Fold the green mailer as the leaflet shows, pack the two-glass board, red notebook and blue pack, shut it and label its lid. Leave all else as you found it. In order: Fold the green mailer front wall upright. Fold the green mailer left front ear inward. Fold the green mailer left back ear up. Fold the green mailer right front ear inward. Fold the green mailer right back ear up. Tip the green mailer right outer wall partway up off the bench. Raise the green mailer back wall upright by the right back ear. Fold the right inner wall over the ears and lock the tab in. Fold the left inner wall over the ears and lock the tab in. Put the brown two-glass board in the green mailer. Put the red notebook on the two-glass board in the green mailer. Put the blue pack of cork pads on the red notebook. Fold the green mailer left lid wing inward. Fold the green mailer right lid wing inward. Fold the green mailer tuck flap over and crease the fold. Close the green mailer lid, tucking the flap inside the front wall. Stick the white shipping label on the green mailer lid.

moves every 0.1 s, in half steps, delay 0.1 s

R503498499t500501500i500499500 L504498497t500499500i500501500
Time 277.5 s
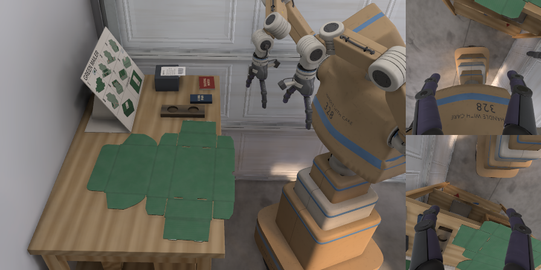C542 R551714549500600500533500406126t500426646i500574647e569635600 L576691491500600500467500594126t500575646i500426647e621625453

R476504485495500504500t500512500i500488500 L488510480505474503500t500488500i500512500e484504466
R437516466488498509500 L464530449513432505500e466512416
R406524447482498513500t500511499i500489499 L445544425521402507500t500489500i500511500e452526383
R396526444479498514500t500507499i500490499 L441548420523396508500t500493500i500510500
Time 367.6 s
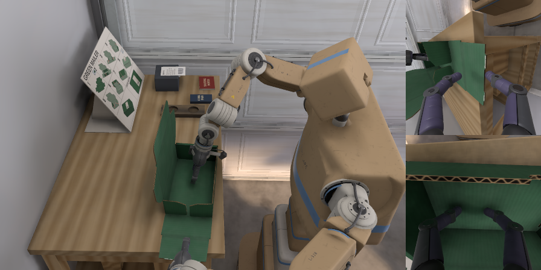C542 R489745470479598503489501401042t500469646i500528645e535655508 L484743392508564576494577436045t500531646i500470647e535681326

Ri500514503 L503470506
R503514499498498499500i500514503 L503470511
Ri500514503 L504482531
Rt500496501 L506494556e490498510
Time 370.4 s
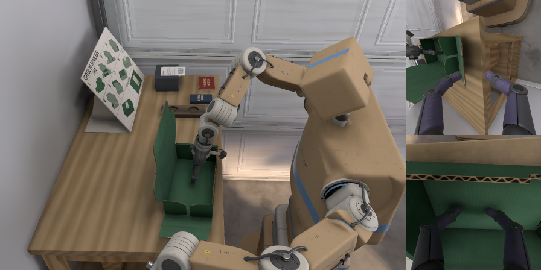C542 R489745470479598502489500401045t500469646i500531647e535655509 L479725381506574567493567426045t500531646i500469647e533665333

L500566504
L503564524
Ri500517502 L507534547499500502500
L507490563
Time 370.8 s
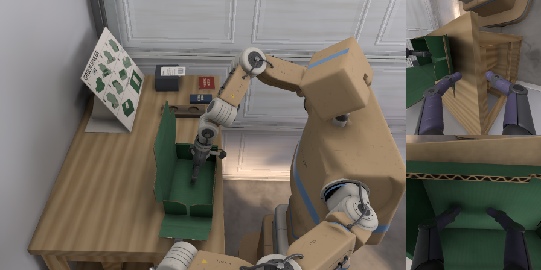C542 R489745470479598502490500401051t500466647i500534647e535655509 L480736385507575566493567426045t500532646i500469647e532672331

Ri500515502 L508454566e498484508
Rt500498500i500514502 L510442571497500501500e495474513
Rt500499500i500512502 L510446578495500502500e489474526
Ri500510502 L509458584493500501500e481476535
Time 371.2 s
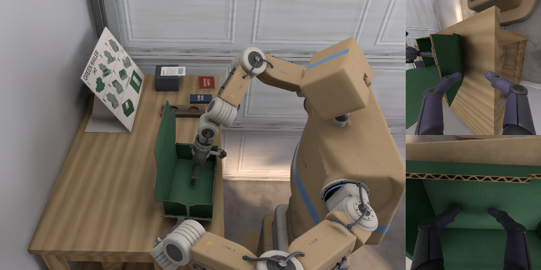C542 R489745470479598502490499401054t500466646i500536647e535655509 L481727400506576565492565424045t500532646i500470647e531668334

Rt500500501i500509502 L507470588491500500500i500499499
Rt500501500i500508502 L505480591488500501500
Ri500507502 L506488594486500504500
Rt500502500i500506502 L506502594475500512500i500498500
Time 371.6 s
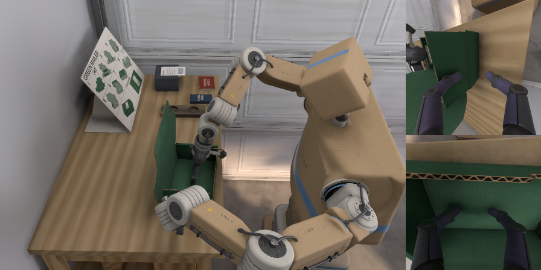C542 R489745470479598501490499401054t500466646i500536647e535655509 L482723418505581558492558419045t500532646i500470646e525664345

Ri500505502 L506518590463498519500
Rt500503500i500504502 L505530571450496525500
Ri500503502 L505540546443494531500i500495502
Rt500504500i500502502 L504544527440490536500i500494502e497462623
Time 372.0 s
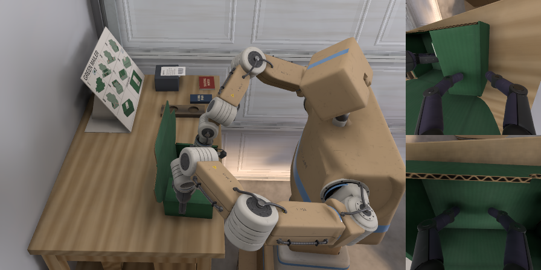C542 R489745470479598501490499401054t500466646i500536647e535655509 L482729431490595529487528405044t500532646i500471645e520656366

Ri500500502 L501542514445488534500i500495502
Rt500505500i500499502 L502526505462490525500
Ri500498502 L500508500
Rt500505500i500497502 Lt500497500i500504500
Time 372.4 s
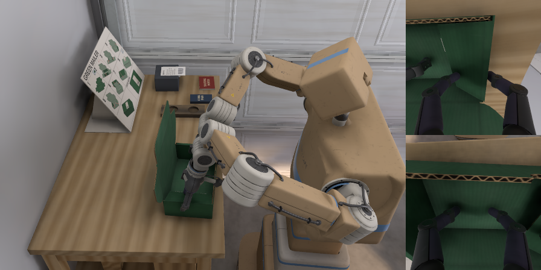C542 R489745470479598501490499401054t500467646i500537647e535655509 L482734433473596503490500400049t500532646i500466647e521653383

Ri500495502 Lt500494499i500510498
Rt500506499i500495501 Li500511498
Ri500494501 L501500498
Ri500494501
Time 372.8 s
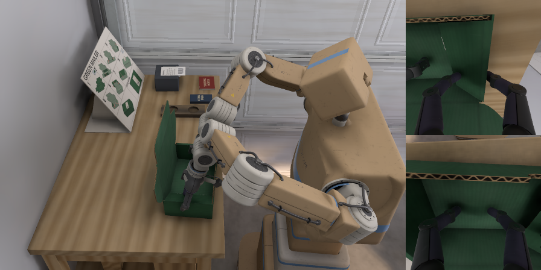C542 R489745469479598501490498401049t500469646i500535647e535655509 L482734432473596503491500400042t500529646i500470646e521653383

Rt500504500i500493501 Lt500498499i500504499
Lt500499500i500502500
Rt500503500i500492500 L502500501499500502500t500498500i500505499
L501506498500500509500t500497500i500506499
Ri500491500 L501510498500500513500t500497499
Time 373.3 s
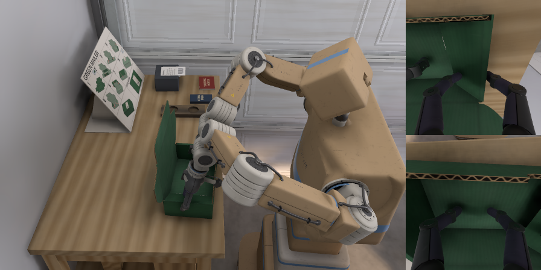C542 R489745469479598501490499401048t500470646i500534647e535655509 L482735432471596503490500400041t500528646i500470646e521653383

Rt500502500i500490500
L502502501500500504500
Ri500489499
hold
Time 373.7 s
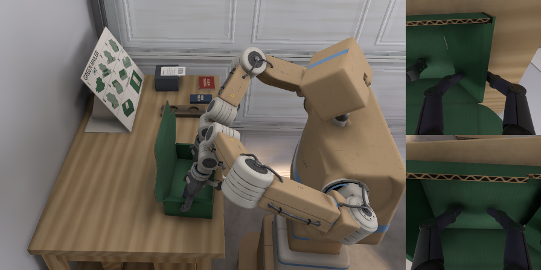C542 R489745469479598501490499401048t500469646i500534647e535655509 L482736432466594503490500400038t500527645i500472646e521653382

R502498501500500500500i500488499 L502498501
hold
Rt500501500i500493499
Rt500498500i500504500 Lt500495500i500507499
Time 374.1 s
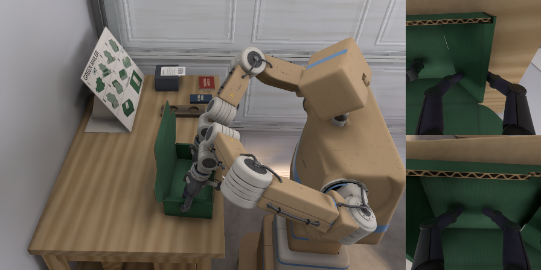C542 R489745469479598501490499401035t500471646i500523646e535655509 L481736432466594503490500400038t500527645i500473646e521653382

Ri500507500 Lt500494499i500508498
Lt500493499i500510498
Rt500498500i500504500 Lt500492498i500511497
Lt500491498i500511498
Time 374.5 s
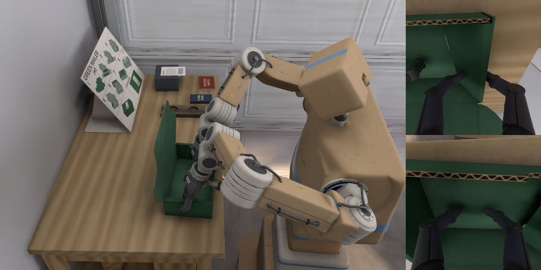C542 R489745469479598501490499401044t500469646i500530646e535655509 L482736432466594503490500400033t500525645i500476645e521653382

Rt500498500 Lt500489497i500512497
Lt500489497i500512497
Lt500489497i500513496
Rt500500501 Lt500489497i500514496
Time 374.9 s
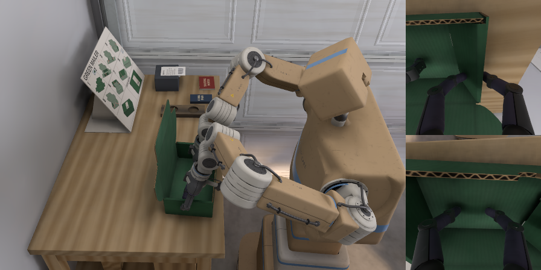C542 R489745469479598501490499401046t500467646i500530646e535655509 L482736432466594503490500400022t500520644i500481645e521653382

Lt500489497i500515496
Lt500491498i500510497
Rt500502500 Li500509497
L502500501501500503500t500491497i500510497
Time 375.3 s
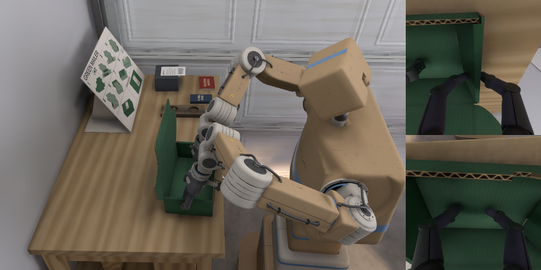C542 R489745469479598501490499401047t500467647i500530646e535655509 L482736432466594503490499400016t500517645i500484645e521653382

L501508498502500513500t500490497
Rt500502499 L503514495503502520500i500511497
L503518495503502524500t500489496i500514495
L500520491501500523500t500487495i500518493
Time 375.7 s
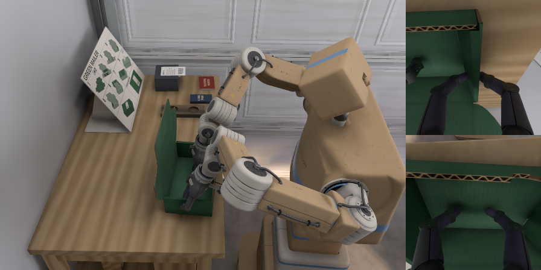C542 R489745469479598501490499401045t500469646i500530646e535655509 L481737432455589505490500401014t500515644i500485644e520653380

L499524488501498523500t500485494i500522491
Rt500499500 L498526487502498522500t500484493i500525489
L498524487499500518500t500483493i500527488
L497524485497500514500t500483492i500529487
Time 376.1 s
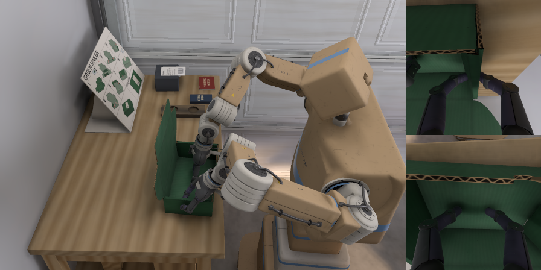C542 R489745470479598501490499401045t500469646i500530646e535655509 L481737431441580508489502401014t500513644i500483644e520654380

L495524484498498512500t500483492
L493522483498498512500
L495520484497498510500e499504518
Rt500499501 L495518484496498507500e503496520
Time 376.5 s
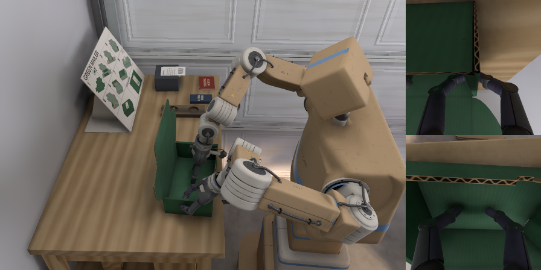C542 R489745470479598501490499401045t500469646i500530646e535655509 L481737430433574509489502401014t500512643i500482644e520654382

L497514485495498504500e503498520
L497514485495498504500e502500517
L499514486
hold
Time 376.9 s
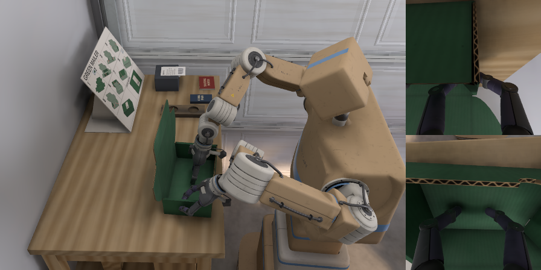C542 R489745469479598501490499401045t500469646i500530646e535655509 L480737430431572509489502401013t500512643i500482644e521652384

hold
R503506499 L499508488
R501512498t500498500 L499502488
R501514498 L499496488496498500500
L499494488
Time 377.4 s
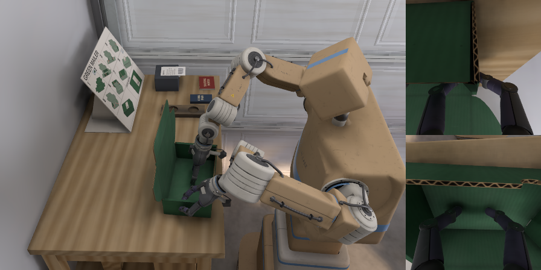C542 R489745469479598502490499401044t500469645i500530646e535656508 L481737429431572509489502401013t500511643i500482644e522652384

Ri500501501 L499494490
Rt500497501 Li500531485
L499494493
R504512502t500496502
hold
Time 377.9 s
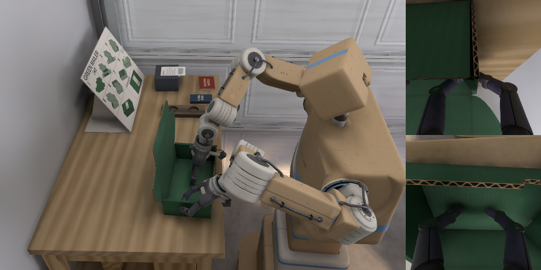C542 R489745469479598501490499401044t500470645i500531646e535656509 L480737429431572508489501401013t500511643i500482645e522651384

hold
Rt500495502i500500501 L499496493t500492496i500517494
Lt500500499i500501500
Rt500494502 L501494494t500501500i500499500
Ri500500501 L500492496i500501500
Rt500494502 L499492497
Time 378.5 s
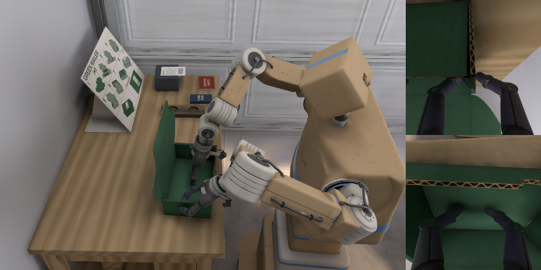C542 R489745469479598502490499401044t500470646i500531647e535655508 L481736428431572508489500401018t500512643i500477646e522651384

Rt500494502 Li500504499
Ri500501501 Li500505498
Rt500493501 Li500507498
Lt500501503i500501500
Ri500502501 Li500499501
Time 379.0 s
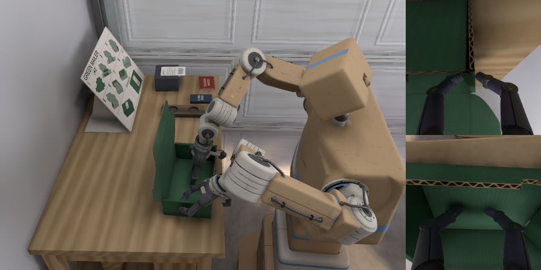C542 R489745469479598502490499401044t500469646i500530647e535655508 L480736428431572507489500401019t500512643i500477646e522651384

L501496498t500499502
Lt500496500
Lt500495500i500501500
Rt500493502i500503501 L500498500t500495500
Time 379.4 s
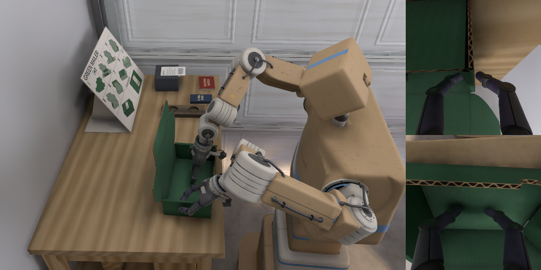C542 R489745469478598501490499401044t500469646i500530647e535655509 L480736428431572507490500401020t500511646i500474647e522650384

Lt500499500
Lt500493496i500515495
Ri500504501 Lt500485491i500529489
Lt500479487i500537483
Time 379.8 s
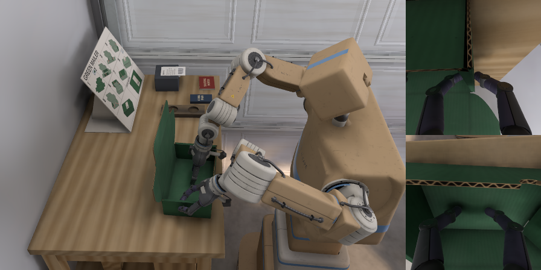C542 R489745469479598501490499401044t500469646i500530647e535655508 L480736428431572507490500401013t500507645i500478646e522651383

Li500531486
Rt500492502 Lt500485492i500523491
L504494502t500491496i500514496
Rt500492501i500505500 Lt500492497i500513497
L502494501i500513496
Lt500491496
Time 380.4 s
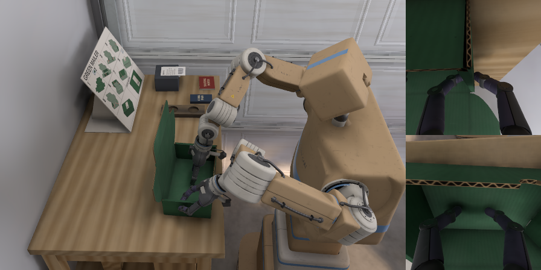C542 R489745469479598502490500401045t500469646i500530646e535655508 L480735428431572507490500401012t500507645i500478646e522650383

Ri500505501 Lt500490495i500515495
Lt500488494i500518494
Rt500491502 Lt500485493i500522492
L502494501502500501500t500482491i500526489
L502494501509500500500t500481489i500530487
Ri500505502 L502496501519500499500t500479488i500533485
L502496501524500497500
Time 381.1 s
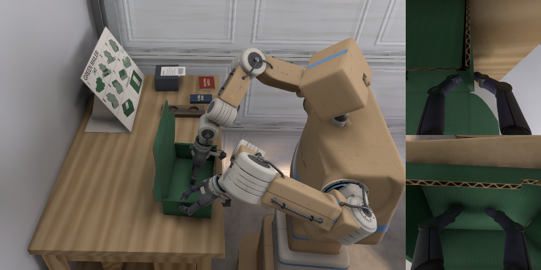C542 R489745469479598502490499401045t500469646i500531646e535655508 L480735428431572510490504401011t500506645i500479646e522651379

L503496499524500497500i500532485
L503496499524500497500
L503496499523500499500
L504494502516500500500
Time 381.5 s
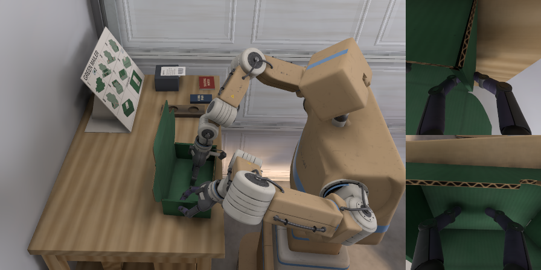C542 R489745469479598501490499401045t500469646i500530646e535655509 L480736427433570522490521403010t500506645i500479646e521655368

Rt500492502i500506501 L504494502
hold
Ri500507501
Rt500492502
hold
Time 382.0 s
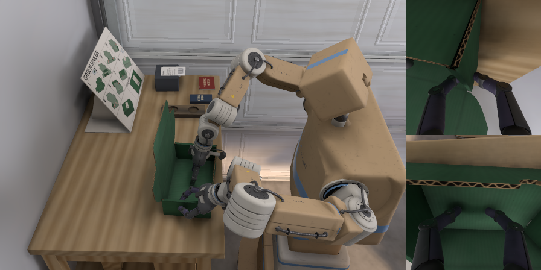C542 R489745469479598502490499401045t500469646i500531646e535655509 L480736427433569525490526404010t500506645i500479646e521656366

L503496504497500501500t500485491i500525489
Rt500492502i500506502 L503496506486500501500t500495497i500509497
L502498508474500502500t500501500i500499500e503476567
L501500510466502504500t500503500i500497500
L501504510466502504500t500504500i500494500
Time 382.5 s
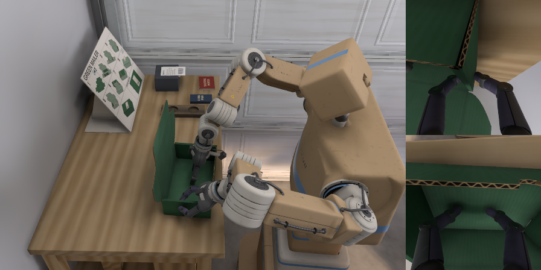C542 R489745469478598502490499401046t500469646i500531647e535655509 L480735428432571517489513401014t500509645i500478646e521652377

Rt500493501 L501512507478500499500t500518500i500489500
Ri500505501 L500520504489500494500t500520500i500489500
L501526503t500517500i500491500
L501524503499500497500t500504500i500494500
